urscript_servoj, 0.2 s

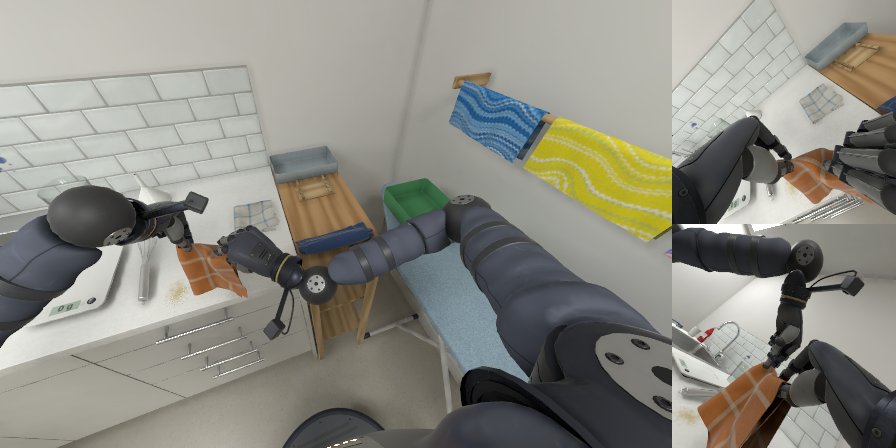R joints 70 30 -104 117 128 50 -71, 493 96 1096, 65 61 -46, 25 40 88, 0, tips 15 38 125, 17 52 126, 7 45 63, -10 43 56, -22 42 51. L joints 63 42 -53 122 42 -97 60, 532 155 1113, 7 0 -100, -100 0 -7, 0, tips 13 -37 125, 16 -52 126, 6 -45 63, -10 -43 56, -22 -42 51. Torso joints 780. Base. Head -20 46. Camera 126 -28 1493, 66 -24 -72, -34 -94 0
servoj([1.2144, 0.5304, -1.8185, 2.0417, 2.2357, 0.8644, -1.2309]) # right
rq_move(255) # right
set_thumb([0.015, 0.038, 0.125]) # right
set_index([0.017, 0.052, 0.126]) # right
set_middle([0.007, 0.045, 0.063]) # right
set_ring([-0.010, 0.043, 0.056]) # right
set_little([-0.022, 0.042, 0.051]) # right
servoj([1.0913, 0.7280, -0.9333, 2.1221, 0.7298, -1.6917, 1.0452]) # left
rq_move(255) # left
set_thumb([0.013, -0.037, 0.125]) # left
set_index([0.016, -0.052, 0.126]) # left
set_middle([0.006, -0.045, 0.063]) # left
set_ring([-0.010, -0.043, 0.056]) # left
set_little([-0.022, -0.042, 0.051]) # left
set_torso([0.780])
set_base([0.000, 0.000, 0.0000])
set_head([-0.3503, 0.7975])

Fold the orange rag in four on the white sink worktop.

servoj([1.2540, 0.5661, -1.8252, 2.0376, 2.2187, 0.7211, -1.1563]) # right
rq_move(254) # right
set_thumb([0.017, 0.065, 0.114]) # right
set_index([0.021, 0.027, 0.114]) # right
set_little([-0.021, 0.042, 0.051]) # right
servoj([1.0707, 0.7497, -0.9268, 2.1523, 0.7419, -1.6957, 1.0553]) # left
set_thumb([0.018, -0.064, 0.115]) # left
set_index([0.021, -0.027, 0.115]) # left
set_ring([-0.011, -0.043, 0.056]) # left
